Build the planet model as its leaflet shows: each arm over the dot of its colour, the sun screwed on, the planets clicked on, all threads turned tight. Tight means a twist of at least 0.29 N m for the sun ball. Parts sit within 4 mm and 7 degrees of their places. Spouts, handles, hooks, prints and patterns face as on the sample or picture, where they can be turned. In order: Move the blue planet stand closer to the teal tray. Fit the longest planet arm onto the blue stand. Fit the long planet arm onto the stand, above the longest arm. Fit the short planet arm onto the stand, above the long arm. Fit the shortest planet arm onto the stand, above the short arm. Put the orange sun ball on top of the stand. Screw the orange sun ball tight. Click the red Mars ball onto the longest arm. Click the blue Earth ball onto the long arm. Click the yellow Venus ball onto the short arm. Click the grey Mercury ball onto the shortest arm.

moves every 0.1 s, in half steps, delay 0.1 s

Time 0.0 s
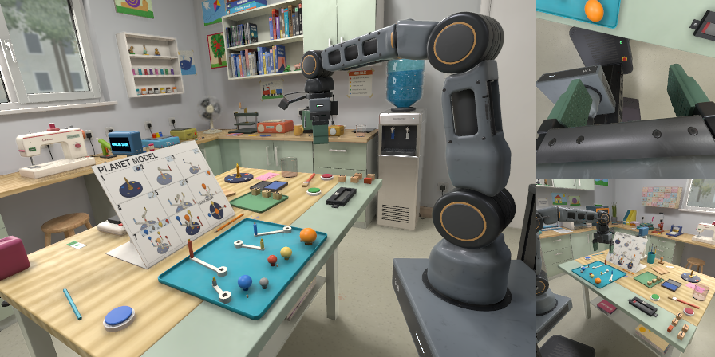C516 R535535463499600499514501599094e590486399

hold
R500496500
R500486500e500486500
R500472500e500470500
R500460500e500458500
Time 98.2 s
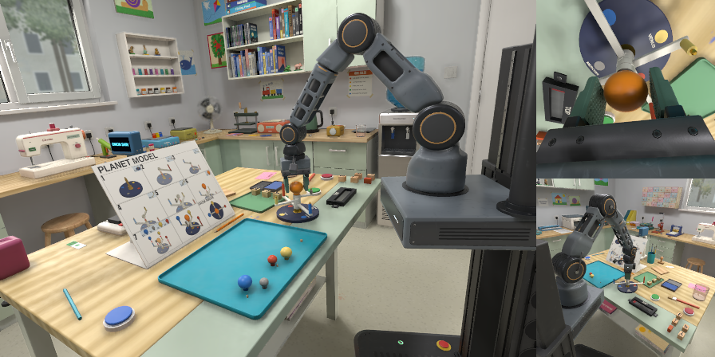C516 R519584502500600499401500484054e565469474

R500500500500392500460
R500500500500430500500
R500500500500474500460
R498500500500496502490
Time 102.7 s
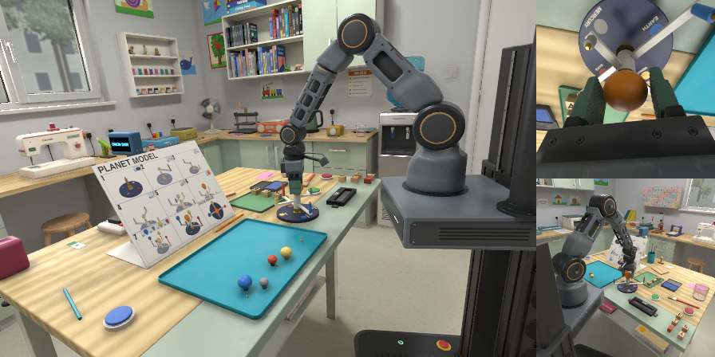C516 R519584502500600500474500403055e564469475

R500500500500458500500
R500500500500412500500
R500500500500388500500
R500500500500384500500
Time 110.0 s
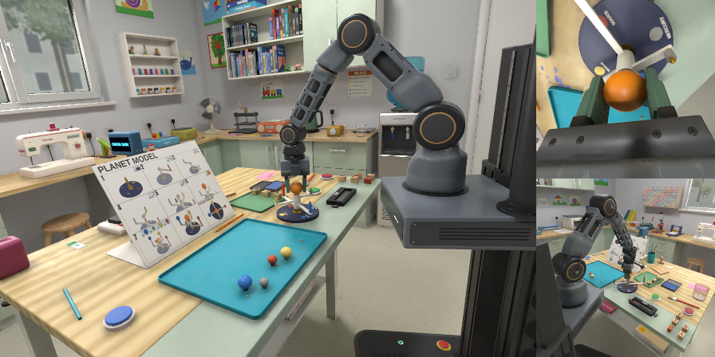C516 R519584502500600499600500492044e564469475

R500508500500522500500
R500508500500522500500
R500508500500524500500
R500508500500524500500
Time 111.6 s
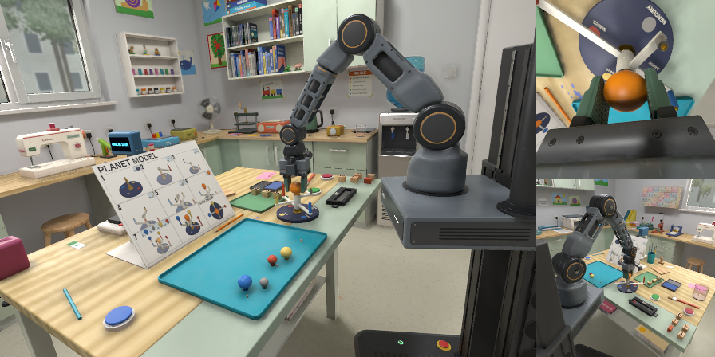C516 R519584502500600499592500460044e564469475

R500508500500512500500
R500508500500512500500
R500500500500498500500
hold
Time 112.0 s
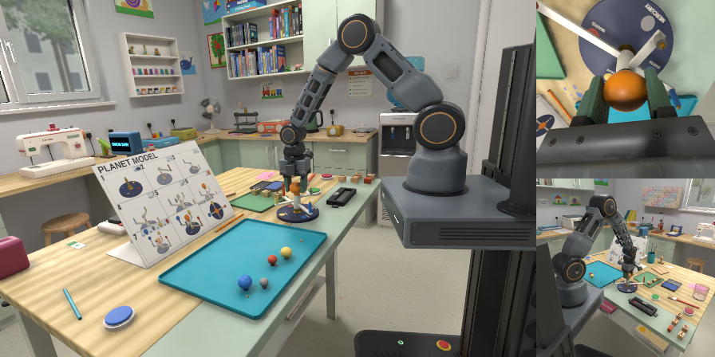C516 R519584502500600499590500456044e564469475

hold
R500500500500498500500
hold
R500502500500500500500
R500504500500508500500
R500506500500516500500
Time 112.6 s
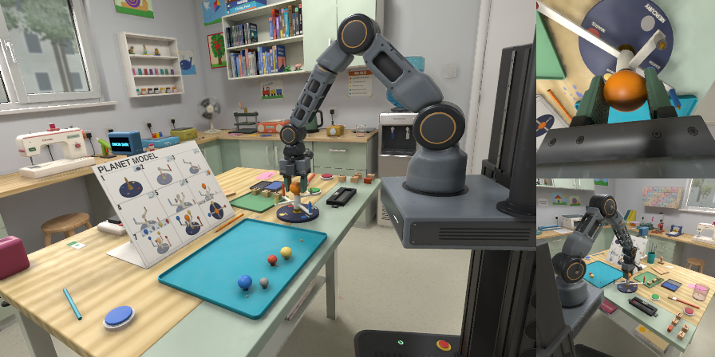C516 R519585502500600499590500457044e564469475

R500506500500522500500
R498508500500524500500
R498508500500522500500
R498508500500520500500
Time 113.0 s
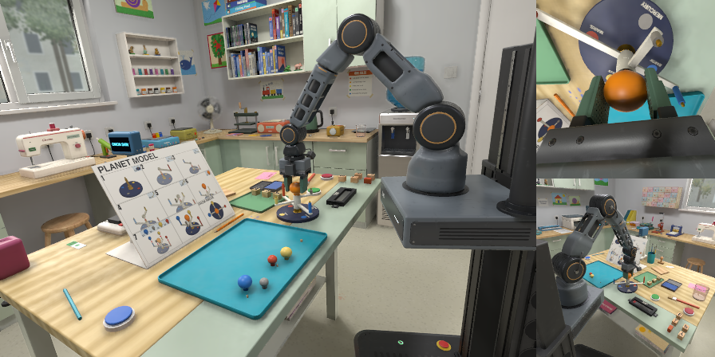C516 R519585502500600499585500447044e564469475

hold
hold
R500504500500502500500
R500502500500498500514
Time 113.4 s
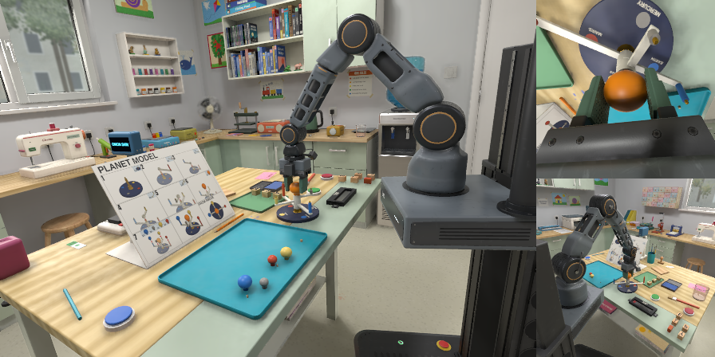C516 R519585502500600499582500443044e564469475

hold
R500500500
hold
hold
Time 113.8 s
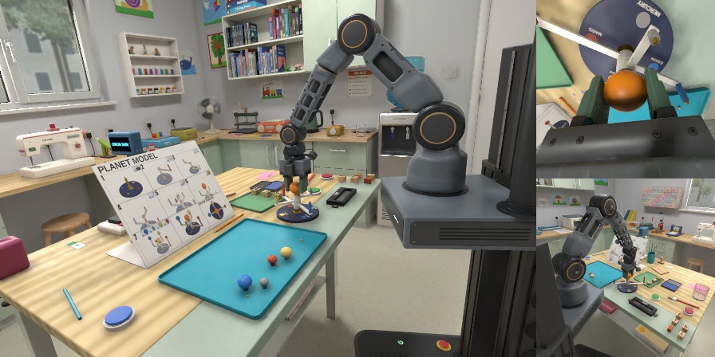C516 R519585502500600499583500444051e564469475

hold
R498496500
R498474498
R495452488500500500482
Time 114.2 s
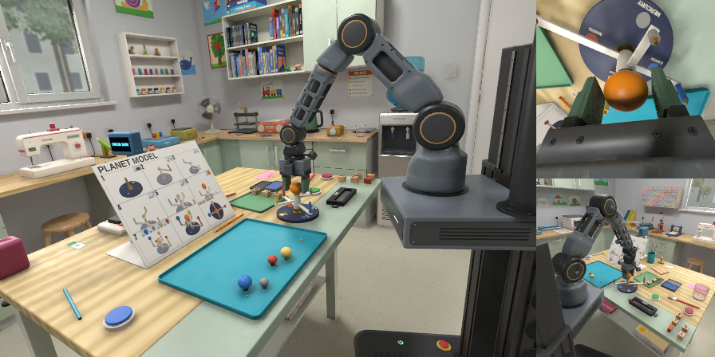C516 R519584502500600499583500444058e564469475

R487452447
R474470405
R465492378
R463508372
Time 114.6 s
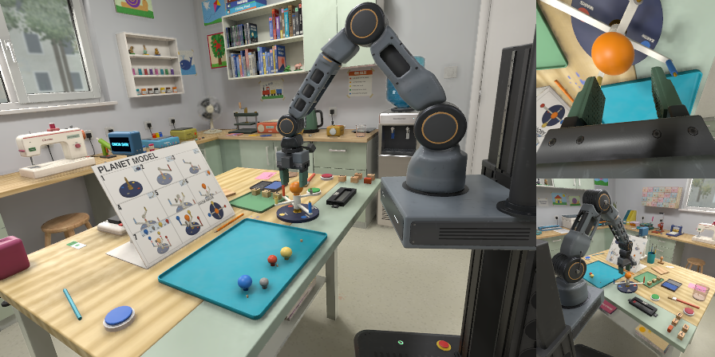C516 R515576489500600500583500444056e567464464

R464518370
R464524370
R464528370
R463532372
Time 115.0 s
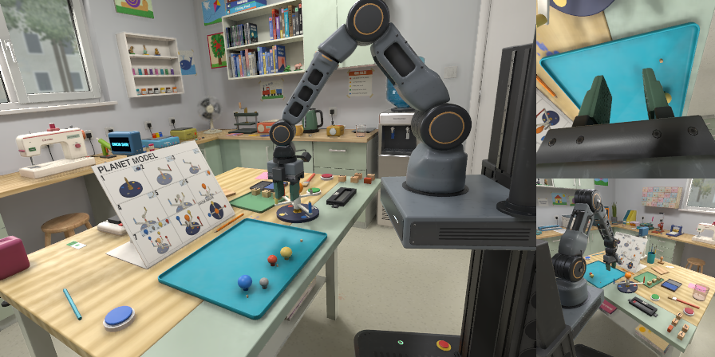C516 R509579465500600500583500444040e563465456

R463538374
R465542376
R468546385
R471548399
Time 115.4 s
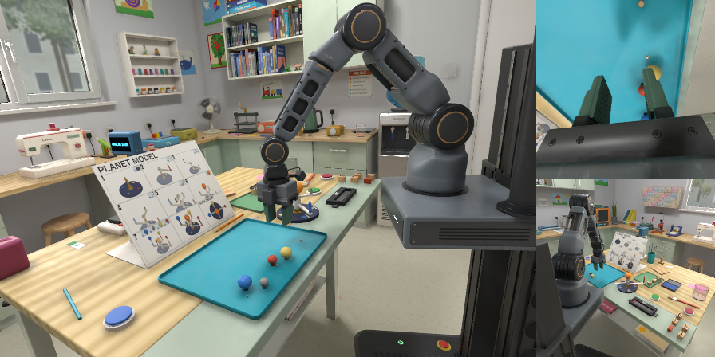C516 R501586439500600500583500444040e555471443

R478546428
R486540457
R494526481
R497512494
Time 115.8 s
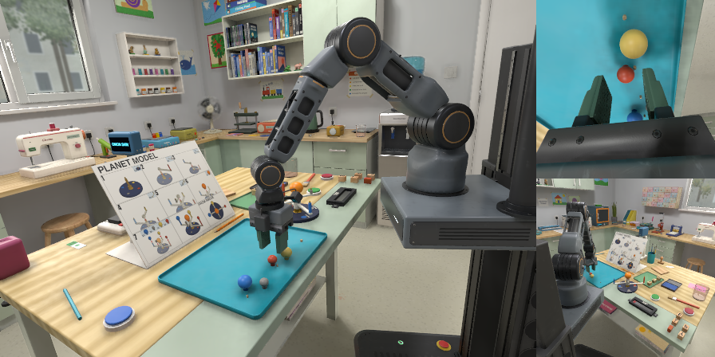C516 R497595423500600500583500444040e549479435

hold
hold
R498516502
R496528502
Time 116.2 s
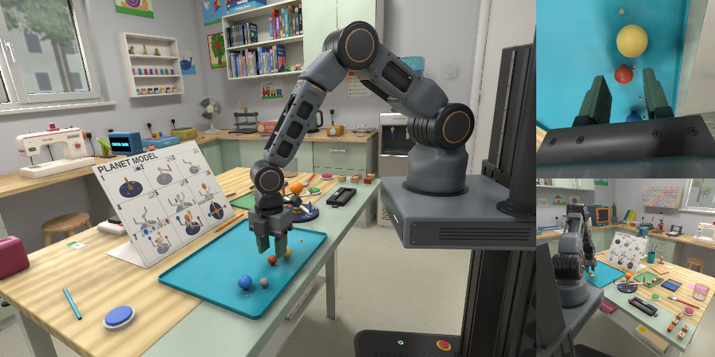C516 R497596422500600500583500444040e548480434

R498534502
R498528500
R502518500
R500506500
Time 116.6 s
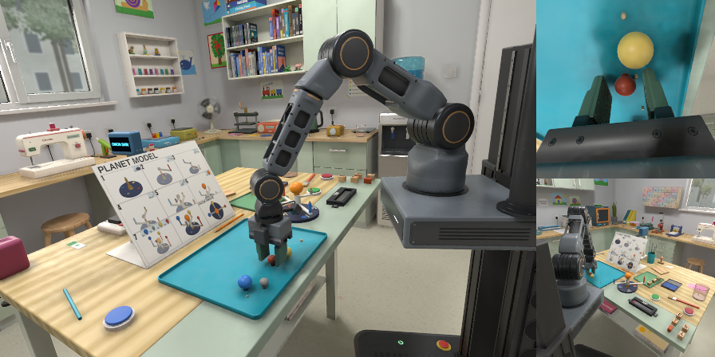C516 R496603422500600500583500444040e545485433

hold
R500500500500500500460
hold
hold
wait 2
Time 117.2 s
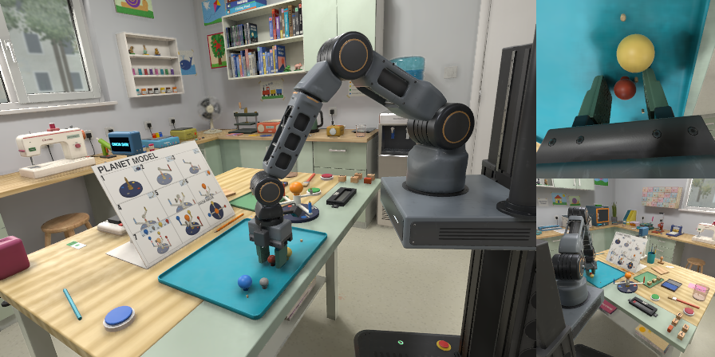C516 R496603422500600500583500444040e545485433

hold
hold
hold
hold
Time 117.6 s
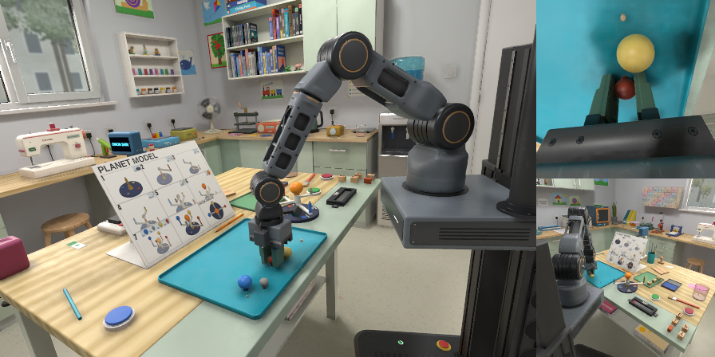C516 R496603422500600500583500444022e545485433

hold
R501476512
R503452528
R507440561
R510442591
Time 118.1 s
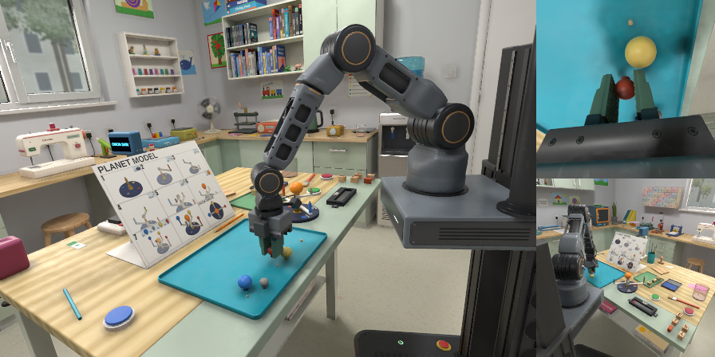C516 R497595428500600499583500444022e548479438

R512446612
R515452622
R517458626
R516460628
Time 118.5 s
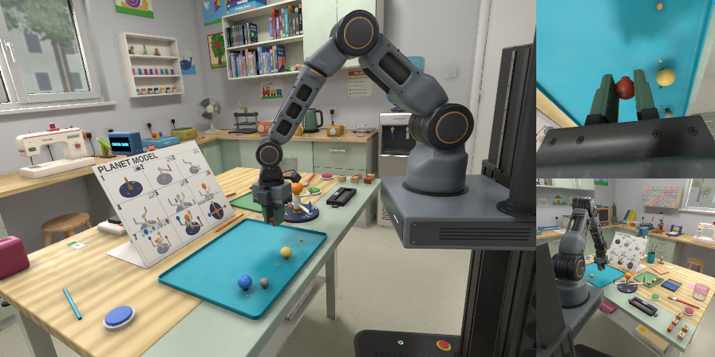C516 R500585453500600499583500444022e555471451

R514464628502498498500
R514466628
R514470630
R514472630500498500500
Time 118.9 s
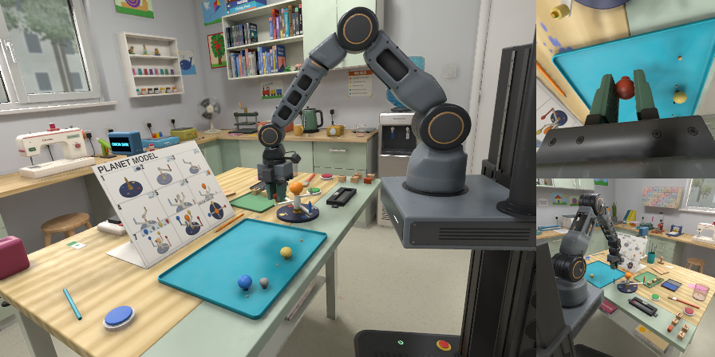C516 R503578479500600499583499445022e560468463

R514478630
R514480632
R516486634
R516492632
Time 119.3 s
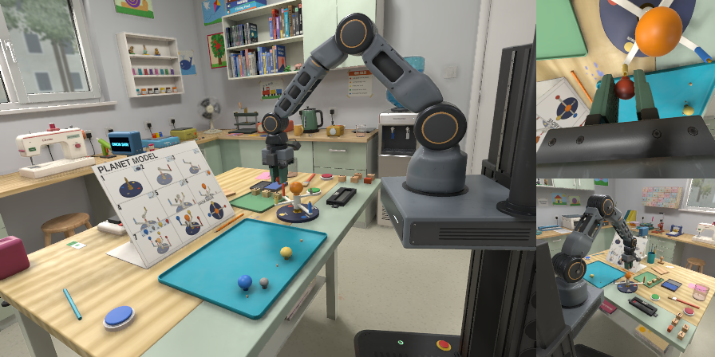C516 R506573507500600499584499446022e563470474

R515506622
R512516608502498500500
R507526577
R504530545
